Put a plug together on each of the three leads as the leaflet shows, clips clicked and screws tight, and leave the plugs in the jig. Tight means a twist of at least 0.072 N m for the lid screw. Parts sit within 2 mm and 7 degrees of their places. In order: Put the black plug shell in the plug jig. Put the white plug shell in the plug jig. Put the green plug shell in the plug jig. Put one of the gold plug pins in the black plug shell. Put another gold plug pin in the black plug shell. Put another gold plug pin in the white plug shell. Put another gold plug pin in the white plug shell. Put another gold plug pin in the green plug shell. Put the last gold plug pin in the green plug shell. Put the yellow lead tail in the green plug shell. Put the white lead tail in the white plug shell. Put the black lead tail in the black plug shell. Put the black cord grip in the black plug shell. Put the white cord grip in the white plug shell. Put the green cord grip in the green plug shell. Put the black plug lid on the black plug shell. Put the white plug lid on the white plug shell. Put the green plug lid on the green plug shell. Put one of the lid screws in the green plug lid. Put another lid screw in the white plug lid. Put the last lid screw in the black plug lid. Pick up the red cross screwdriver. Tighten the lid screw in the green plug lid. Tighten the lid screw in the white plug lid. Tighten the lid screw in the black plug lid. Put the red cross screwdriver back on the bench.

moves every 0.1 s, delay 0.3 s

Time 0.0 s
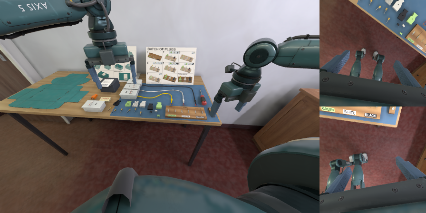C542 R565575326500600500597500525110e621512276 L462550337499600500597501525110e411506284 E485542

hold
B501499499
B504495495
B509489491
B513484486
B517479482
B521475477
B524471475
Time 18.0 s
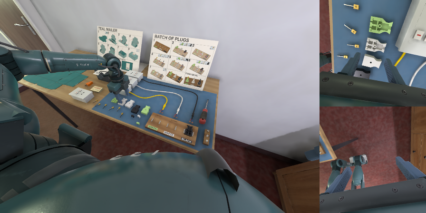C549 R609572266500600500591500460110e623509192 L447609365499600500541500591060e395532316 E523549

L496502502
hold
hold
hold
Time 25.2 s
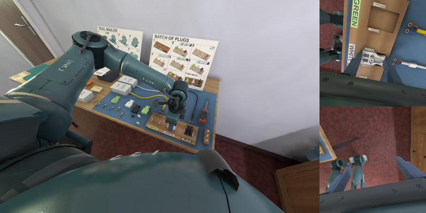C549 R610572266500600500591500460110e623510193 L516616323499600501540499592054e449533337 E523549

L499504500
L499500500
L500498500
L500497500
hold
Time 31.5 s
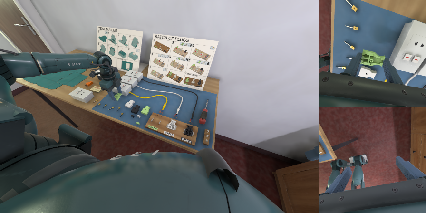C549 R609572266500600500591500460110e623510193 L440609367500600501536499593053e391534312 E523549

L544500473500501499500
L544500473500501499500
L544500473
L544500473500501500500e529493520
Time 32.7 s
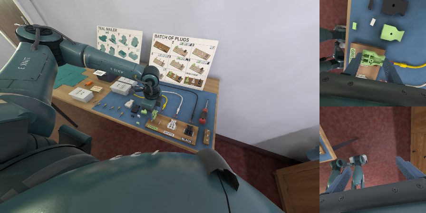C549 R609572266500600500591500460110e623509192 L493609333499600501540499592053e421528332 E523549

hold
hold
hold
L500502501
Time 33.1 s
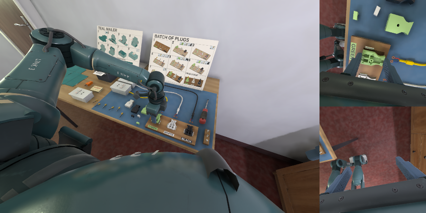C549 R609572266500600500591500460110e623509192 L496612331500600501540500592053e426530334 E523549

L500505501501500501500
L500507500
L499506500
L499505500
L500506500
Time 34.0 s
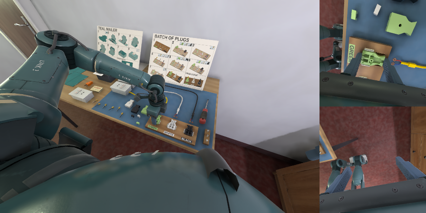C549 R610572266500600500591500460110e623510193 L496615332499600502540499592053e427532334 E523549

hold
hold
L499507500
L499504500
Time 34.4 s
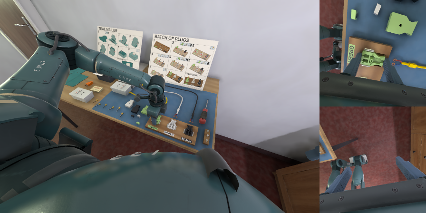C548 R610572266500600500591500460110e623510193 L497616332499600502540499592054e428532335 E523549

L500500500
L500498500
L500497500
hold
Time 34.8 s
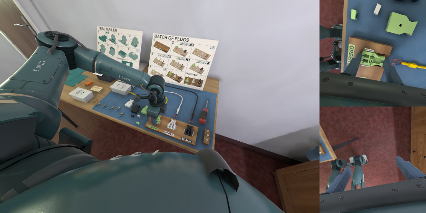C549 R609572266500600500591500460110e623510193 L496616331499600502540499592053e427532334 E523549

hold
L500497500499500500510
L500497500499500500507
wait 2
L500497500e501495500
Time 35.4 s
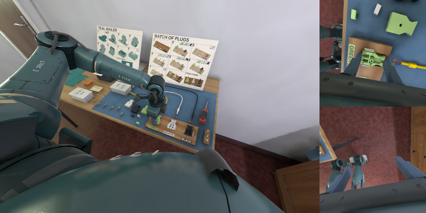C549 R609572266500600500591500460110e623509192 L496616331499600502540499592055e427532334 E523549

L500490500
L496482501500499500500
L488476503500496500500
L475478507500491500500
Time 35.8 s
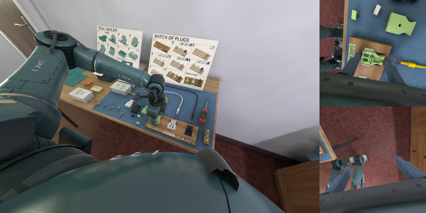C549 R609572266500600500591500460110e623510192 L496615331499600501540500592060e427531334 E523549

L461488511500485500500
L452497514500482500460
L448500515500481500460
L448500515500481500460e458505470
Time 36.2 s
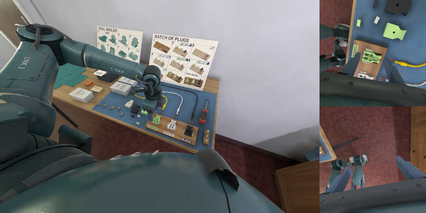C549 R609573266500600500591500460110e623510192 L491606333499600501534499594060e420528331 E523549

L448500515500481500463e463505469
L449500515500481500500
L448500515500481501500
L448501514500481501500
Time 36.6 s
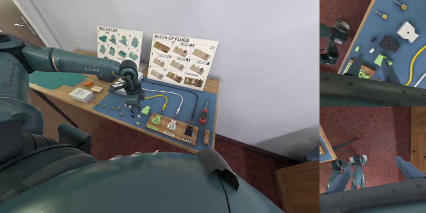C549 R609572266500600500591500460110e623510192 L470605340499600501506499600041e400530320 E523549

L449500515500481500500
L448500515500481500500
L448500515500481501500
L448501514500481501500
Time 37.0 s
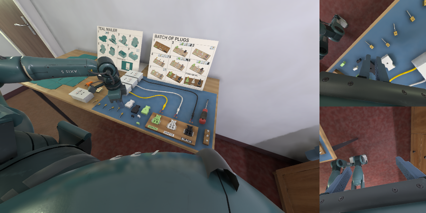C549 R609572266500600500591500460110e623510192 L448605346499600500478499598013e386534306 E523549

L449500515500481500500
L448500515501481500500
L449500515501481501500
L452500514500483501500
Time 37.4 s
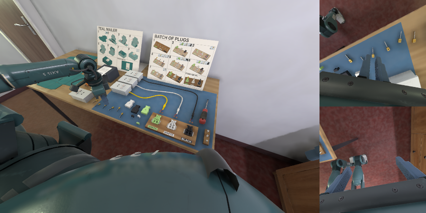C549 R609572266500600500591500460110e623510192 L426605353500600500452500588013e379538295 E523549

L460500512500486500500
L470501509501489500500
L481504505501492501500
L490504503500496501500
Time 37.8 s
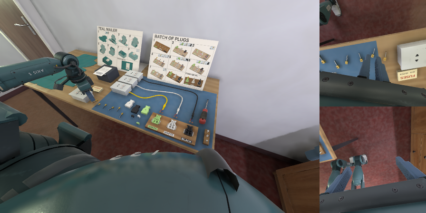C549 R609572266500600500591500460110e623510192 L405605359500600500430500571013e377540290 E523549

hold
L500501500
hold
hold
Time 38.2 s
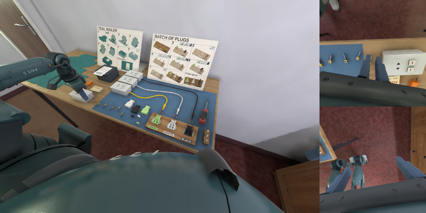C549 R609572266500600500591500460110e623510192 L395606362500600501422499562013e377540290 E523549

L502507503
L505513505
L507517507
L507518508
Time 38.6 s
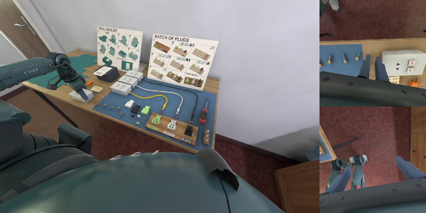C549 R609572266500600500591500460110e623510192 L395606362499600501422499562013e377540290 E523549

L506516506
L504512504
L502510502
L501509501
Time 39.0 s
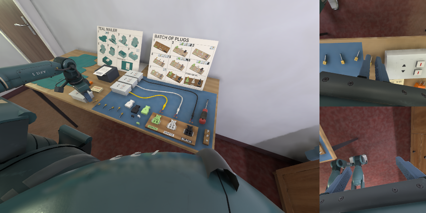C549 R609572266500600500591500460110e623510192 L398613365499600500422499562013e379539294 E523549

L501507501
L500505501
L500503500
hold
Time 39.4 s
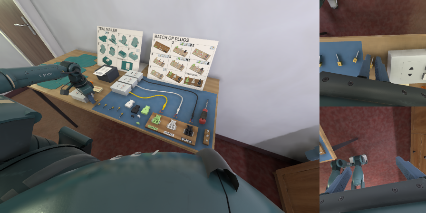C549 R609572266500600500591500460110e623510192 L399618366499600500422499562013e380539297 E523549

hold
L500500500500500500487
hold
hold
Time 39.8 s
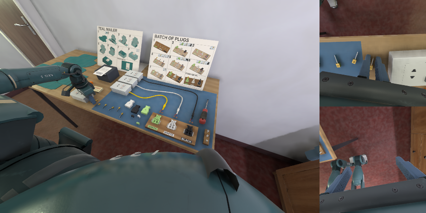C549 R609572266500600500591500460110e623510192 L399619366499600500422499562013e381539297 E523549

hold
L500498500
L500492500
L500484500
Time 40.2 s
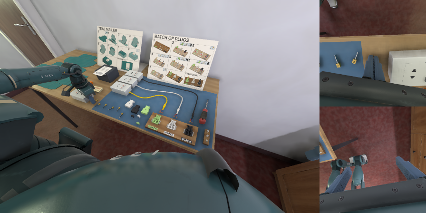C549 R609572266500600500591500460110e623510192 L399619366499600500422499562001e381539297 E523549

L502473499
L508467497
L523473490500499500500
L540483483500498500500
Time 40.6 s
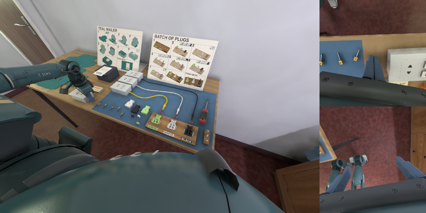C549 R609572266500600500591500460110e623510192 L399615366499600500422499562000e380539296 E523549

L548493479500497500500
L551498478499497500500
L552500477499497499500
L553500477500497499500
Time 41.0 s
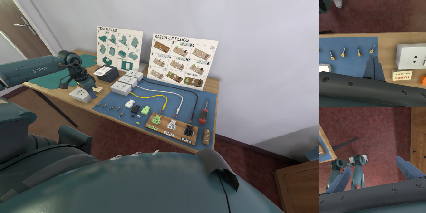C549 R609572266500600500591500460110e623510192 L411604361499600501421499561000e378539293 E523549

L552500477500497499500
L551501478499497500500
Re500500499 L551500478499497500500e516492526
L552500478500497499500e521490529
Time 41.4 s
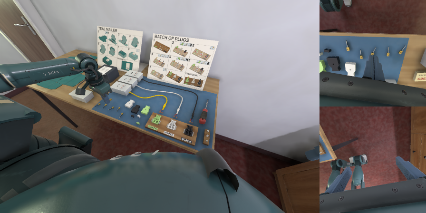C549 R609572266500600500591500460110e623510192 L433604351499600501418499557000e380538296 E523549

L552499478500497499500e523490530
L551501477e529491533
L551500477500497500500
L553500477500497499500
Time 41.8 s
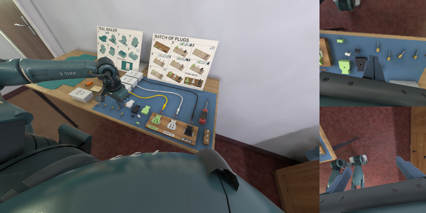C549 R609572266500600500591500460110e623510192 L455604341499600501415499553000e387535307 E523549

L552500478500497499500
L551500477500497500500
L551499478500497500500e551495527
L551500478499497499500e555495522
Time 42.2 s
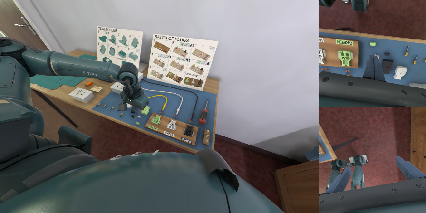C549 R609573266500600499591500460110e623510193 L476605331499600501414499550000e401532321 E523549

L552499478499497499500
L551499478500497499500
L551500477500497500500
L551500477500497500500
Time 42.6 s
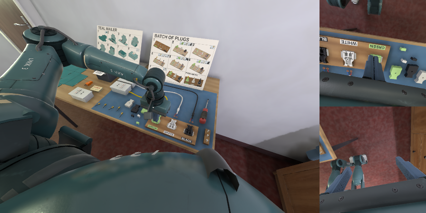C549 R609571266500600499591500460110e623509192 L498603321499600500411499546000e424529333 E523549

L549501478500498499500
L544503480500498499500
L533510486500498499500
L522517490
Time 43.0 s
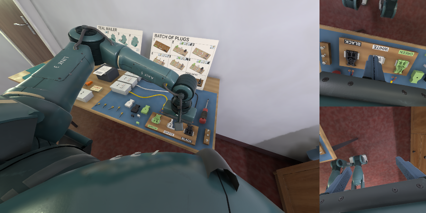C549 R609571266500600499591499460110e622509192 L520603311499600501409499542000e449530337 E523549

L511520496
L504517499e506506499
L501510500
hold
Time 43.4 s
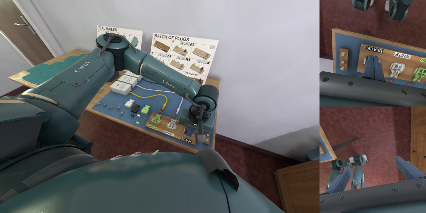C549 R609571266500600499591500460110e622509192 L532608305499600501409499541000e466533335 E523549

hold
hold
L499503501
L499506501
L499507500499499500500
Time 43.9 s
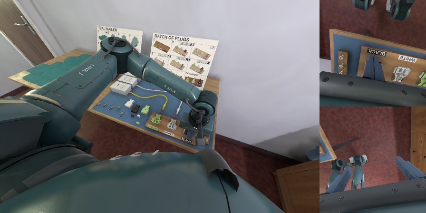C549 R609572266500600500591500460110e623509192 L533612305500600501409500541000e468536335 E523549

L500506500
L500504500
hold
hold
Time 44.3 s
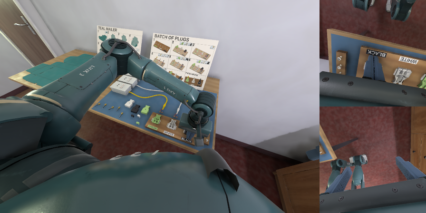C549 R609572266500600500591500460110e623509192 L533615305500600500408500540000e467537335 E523549

L500500500500501501510
L500500500500500501506
L500499500500500500500
L500493500
L498486501
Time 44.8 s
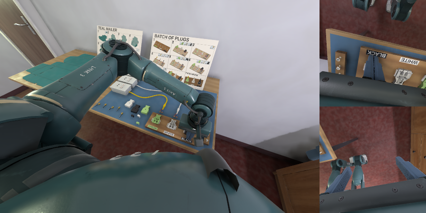C549 R609572266500600500591500460110e623509192 L533615305499600500408499540003e468537335 E523549

L488484505500501500500
L476487509500502500500
L463492514500504500500
L455497517500505500510
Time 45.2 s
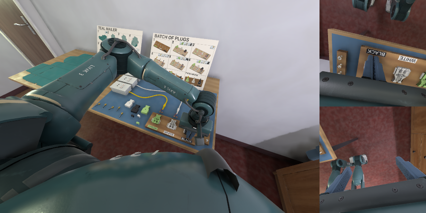C549 R609572266500600500591500460110e623509192 L532612305499600500408499540003e467536335 E523549

L450500518500505500500
L449501518500504500500e444495496
L449500518500505501500e444493492
L450500518500505501500e446497487
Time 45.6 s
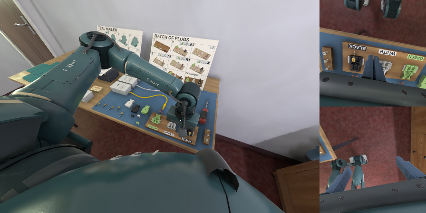C549 R609572266500600500591500460110e623509192 L518609311500600500411500545006e451533337 E523549

L449501519500505501500e443500482
L450500519500505500500e444501477
L450500518500505500500e447499473
L449500519500505501500
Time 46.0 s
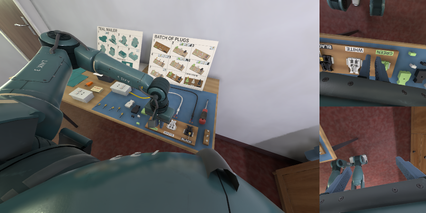C549 R609573266500600500591500460110e623510192 L497609319500600500414500551013e426532334 E523549

L449500518500505501500
L448500519501504501500
L449501518501504501500
L449500519500505501500
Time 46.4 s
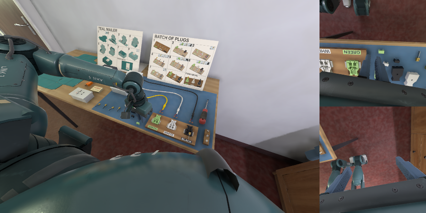C549 R610572266500600500591500460110e623510192 L476609327500600500418500557013e404532323 E523549

L449500519500505500500
L450500518500505500500
L449500518500505501500
L449500518500505501500
